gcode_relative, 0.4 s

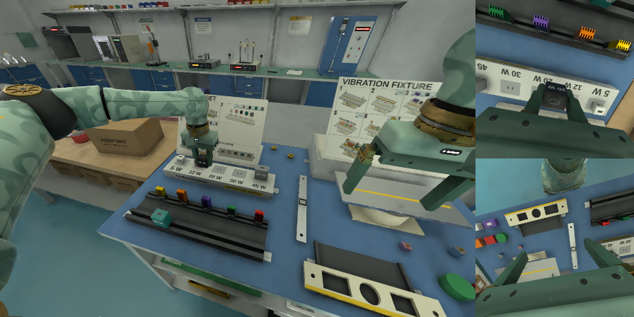R 413 -175 238, 0 0 -100, 0 100 0, 110. L 562 264 86, -1 0 -100, -1 100 0, 39. Base. Camera 176 24 456, 74 22 -63, 28 -96 0

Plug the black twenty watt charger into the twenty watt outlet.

T2 G91 G1 X50.2 Y-27.3 Z-25.9 A0.0 B0.0 C0.0 S29.3
